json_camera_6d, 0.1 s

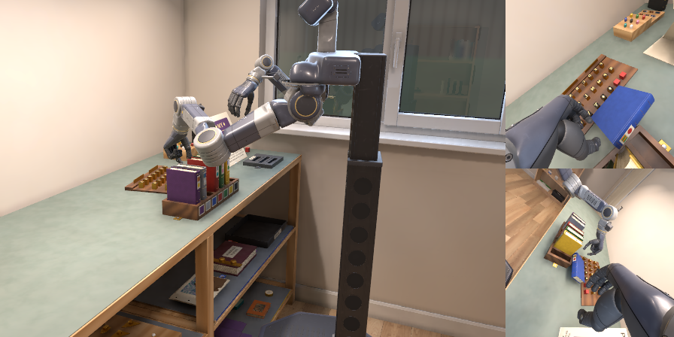R -45 -231 1983, -16 94 30, -63 14 -76, 42, tips 15 18 124, 21 75 125, 4 75 125, -12 76 122, -28 78 109. L -257 -28 1782, 30 91 30, 80 -7 -59, 17, tips 15 -25 124, 15 -69 125, 7 -43 74, -10 -40 66, -21 -39 60. Base. Camera 590, 2 -96 -28
{"right": {"position": [-0.045, -0.231, 1.983], "rotation": [0.757, 0.310, -0.575, -0.634, 0.137, -0.761], "gripper": 0.042, "thumb": [0.015, 0.018, 0.124], "index": [0.021, 0.075, 0.125], "middle": [0.004, 0.075, 0.125], "ring": [-0.012, 0.076, 0.122], "little": [-0.028, 0.078, 0.109]}, "left": {"position": [-0.257, -0.028, 1.782], "rotation": [0.517, -0.417, 0.747, 0.802, -0.068, -0.593], "gripper": 0.017, "thumb": [0.015, -0.025, 0.124], "index": [0.015, -0.069, 0.125], "middle": [0.007, -0.043, 0.074], "ring": [-0.010, -0.040, 0.066], "little": [-0.021, -0.039, 0.060]}, "base": [0.000, 0.000, 0.000]}

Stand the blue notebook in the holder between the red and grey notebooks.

{"right": {"position": [-0.045, -0.231, 1.983], "rotation": [0.757, 0.310, -0.574, -0.634, 0.138, -0.761], "gripper": 0.042, "thumb": [0.015, 0.018, 0.124], "index": [0.021, 0.075, 0.125], "middle": [0.004, 0.075, 0.125], "ring": [-0.012, 0.076, 0.122], "little": [-0.027, 0.078, 0.110]}, "left": {"position": [-0.265, -0.002, 1.781], "rotation": [0.413, -0.436, 0.800, 0.849, -0.133, -0.511], "gripper": 0.017, "thumb": [0.015, -0.024, 0.124], "index": [0.015, -0.069, 0.125], "middle": [0.007, -0.043, 0.074], "ring": [-0.010, -0.040, 0.066], "little": [-0.021, -0.039, 0.059]}, "base": [0.000, 0.000, 0.000]}
